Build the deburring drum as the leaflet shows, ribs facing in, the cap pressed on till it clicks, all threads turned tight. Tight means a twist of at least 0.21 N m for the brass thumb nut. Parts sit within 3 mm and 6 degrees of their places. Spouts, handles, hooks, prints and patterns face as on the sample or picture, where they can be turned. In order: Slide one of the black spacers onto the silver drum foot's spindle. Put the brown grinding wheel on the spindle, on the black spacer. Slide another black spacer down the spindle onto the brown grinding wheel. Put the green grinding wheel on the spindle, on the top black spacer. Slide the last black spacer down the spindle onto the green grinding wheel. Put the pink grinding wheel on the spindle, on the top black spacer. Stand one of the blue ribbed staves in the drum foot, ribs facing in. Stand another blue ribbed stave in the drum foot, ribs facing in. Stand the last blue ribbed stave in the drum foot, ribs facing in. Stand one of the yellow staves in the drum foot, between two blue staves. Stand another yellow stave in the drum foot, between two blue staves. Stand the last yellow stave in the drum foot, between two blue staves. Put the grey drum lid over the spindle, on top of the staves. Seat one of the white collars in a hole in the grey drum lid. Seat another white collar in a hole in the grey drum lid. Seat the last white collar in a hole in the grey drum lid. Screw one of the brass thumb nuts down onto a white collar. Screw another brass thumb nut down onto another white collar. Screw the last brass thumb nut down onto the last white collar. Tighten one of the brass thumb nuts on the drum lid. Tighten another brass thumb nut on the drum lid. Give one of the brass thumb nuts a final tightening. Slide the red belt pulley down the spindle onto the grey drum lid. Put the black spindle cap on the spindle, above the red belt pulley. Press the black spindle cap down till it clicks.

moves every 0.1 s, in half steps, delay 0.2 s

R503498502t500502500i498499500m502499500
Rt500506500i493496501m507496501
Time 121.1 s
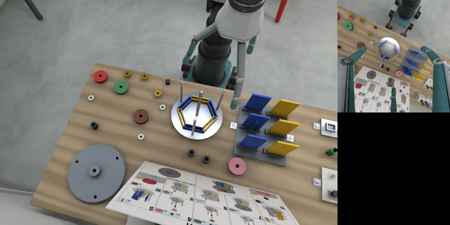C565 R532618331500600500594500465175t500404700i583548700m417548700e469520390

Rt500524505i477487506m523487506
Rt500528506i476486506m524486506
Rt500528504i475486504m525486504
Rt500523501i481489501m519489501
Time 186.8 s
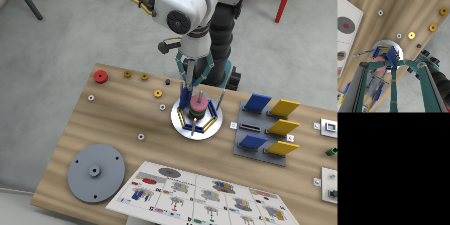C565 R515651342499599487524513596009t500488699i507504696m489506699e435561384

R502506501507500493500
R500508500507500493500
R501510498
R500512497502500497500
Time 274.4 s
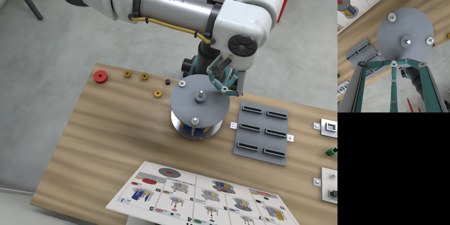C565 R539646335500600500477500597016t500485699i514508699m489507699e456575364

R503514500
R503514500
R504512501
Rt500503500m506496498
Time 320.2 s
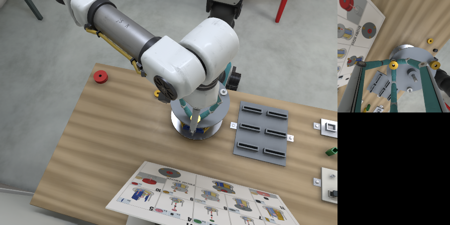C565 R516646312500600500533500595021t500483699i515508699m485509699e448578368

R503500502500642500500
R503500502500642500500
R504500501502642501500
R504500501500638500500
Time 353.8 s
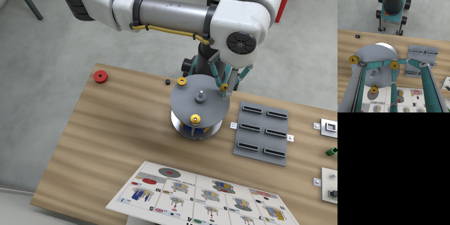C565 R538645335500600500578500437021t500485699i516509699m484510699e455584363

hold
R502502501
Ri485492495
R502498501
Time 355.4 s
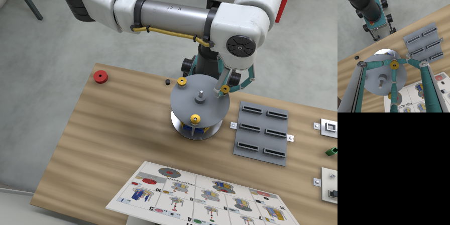C565 R539646335500600500524500403022t500485699i516509699m485510699e456585363

R506500499500642500500
R506500499500642500500t501508497i484492494
R504500498500642500500
R504500498500642500500e499490502
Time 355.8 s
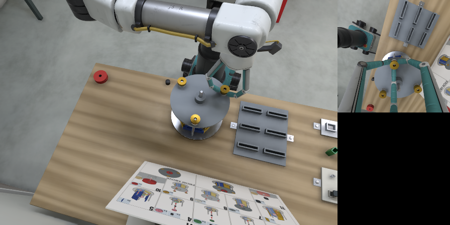C565 R539646335500600500448500414022t500485699i515509699m484509699e456584363

R504498498500640500500t501508498i485493495
R504498498500640500500
R501500498500640500500
R501500498500642500500
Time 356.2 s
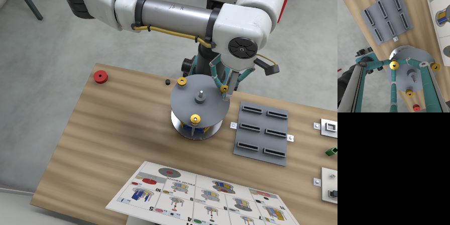C565 R539646335500600500403500476022t500484699i515509699m484509699e456582363

R501500498500642500500
R501500498500642500500
R501500498500642500500
R500500500500642500500e498486503
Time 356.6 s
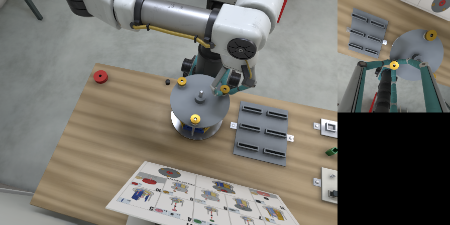C565 R539646334500600500414500552022t500485699i515509699m484509699e456581363

R500500500500642500500
R500500500500642500500
R499500502500642500500
R499500502502642501500
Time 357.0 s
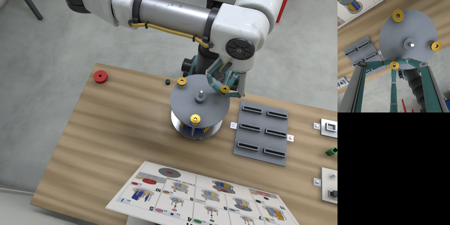C565 R539646334501600500477500597021t500485699i515509699m484509699e456579364

R499500502502640501500
R499500502502640501500
R500500503500640500500
R500500503500642500500
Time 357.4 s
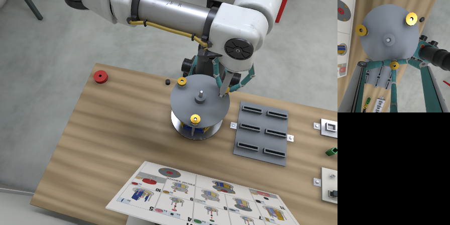C565 R539646334500600500552499585021t500485699i515510699m484509699e455577364

R500500503500642500500
R502500504500642500500
R502500504500634500500e499480504
R502500504502598501500
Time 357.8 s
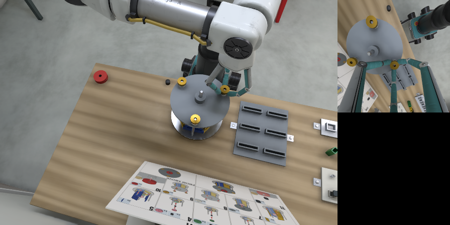C565 R538646335500600500597500524021t500485699i515510699m484510699e455575364

R502500501502556501500
R502500501
hold
hold
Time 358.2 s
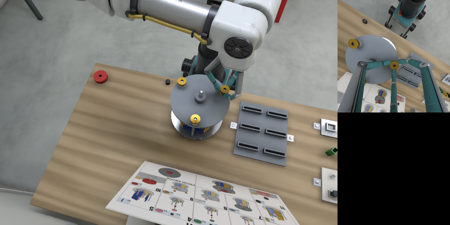C565 R538646335500600501596500472021t500485699i515510699m484510699e455572365

hold
R502500501500496500500t500504499i493496498m506497498
R504500501500486500500t500499500i500500501m500500501
R504500501500450500500i501500500m499500500
R504500501500410500500t500498500i501500500m499501500
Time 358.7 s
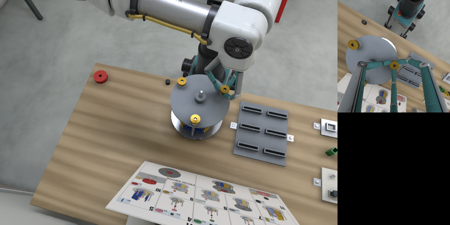C565 R538646335500600501596500472022t500485699i516510699m484510699e455572365

R504500501498378499500t500498500i501501499m499501499
R504498501498364499500t500497500i502501500m498502500
R504496501498360499500i502501500m499501500
R504498501499360502500i501500500m501500500
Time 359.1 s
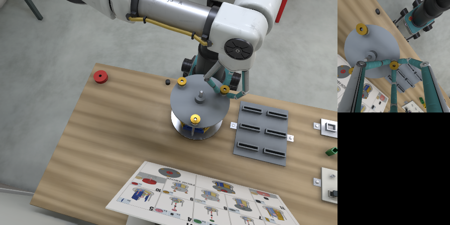C565 R539647335500600501598500519027t500482699i517511699m482511699e455574365

R504498501499360502500t500498500m500499500
R504498501499360502500t500497500i501500500
R503498502500360500500i501500500m499500500
R503498502500360500500
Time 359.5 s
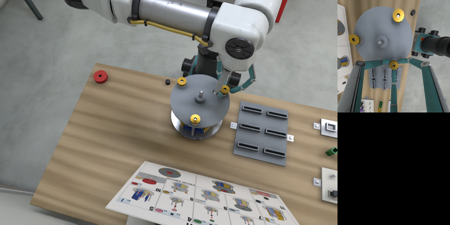C565 R539647335500600500556500583030t500479699i519512699m481511699e455577364

R503498502500360500500
R504498501500360500500
R502498501500360500500
R502500501500360500500
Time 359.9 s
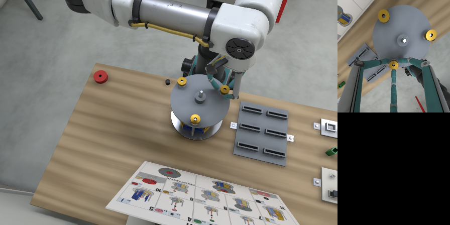C565 R539646335500600500482500598032t500477699i520512699m481511699e455579364

R502498501498358499500e496506502
R503498502498358499500
R504498501498360499500
R504498501500360500500
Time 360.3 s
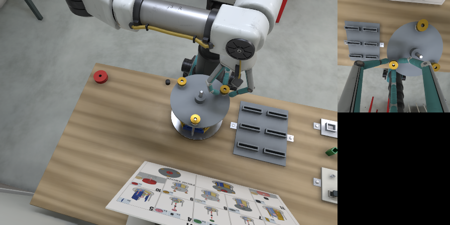C565 R539647335500600501418500557032t500477699i520512699m481511699e456581363

R503500500499360502500
R502498501499360502500
R502498501500360500500
R502498501500360500500
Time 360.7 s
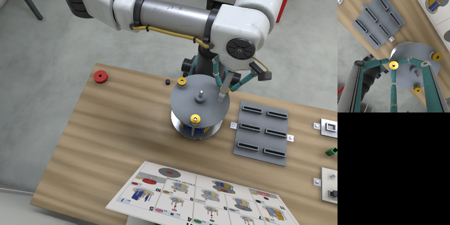C565 R539647335500600500401500483032t500477699i520512699m481511699e456582363

R502498501500360500500
R503498502500358500500
R503498502500358500500
R503500502500360500500
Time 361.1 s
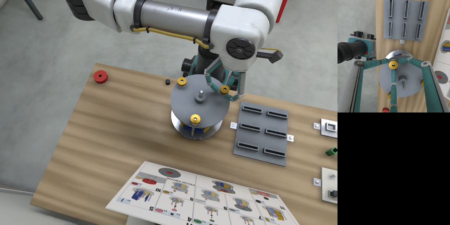C565 R539647335500600500442500418032t500477699i520512699m481511699e456584363

R502500501500360500500
R502498501500360500500
R502498501500360500500
R503498500500366500500
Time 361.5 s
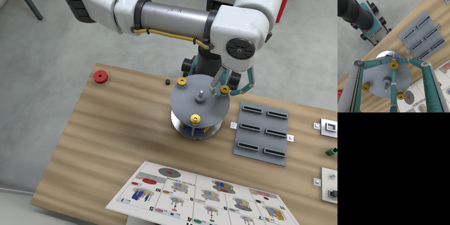C565 R539647335500600500517500401032t500477699i520512699m481511699e456585363

R504498501499402502500
hold
hold
R503498502500494500500
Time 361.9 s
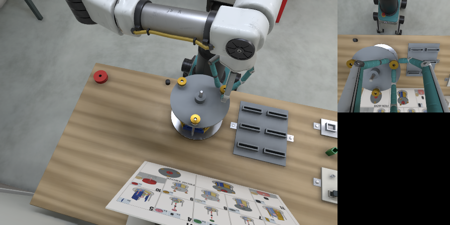C565 R539647335500600500575500433032t500477699i520512699m481511699e456586363

hold
hold
hold
R502498501500504500500t500504500i496497500m503498500
R502500501500508500500
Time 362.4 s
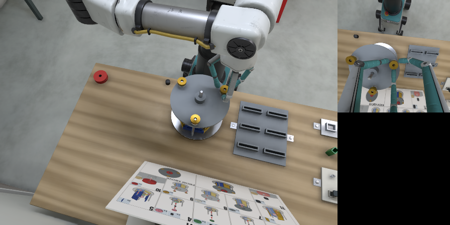C565 R539646335500600500578500437032t500477699i520512699m481511699e456586363

R502500501500514500500t500504500i496498500m503498500
R503498500500526500500t500504501i499500500m503498501
R503498500500560500500m503498501
R503498500500600500500t500502499i495498499m503498499e496490502
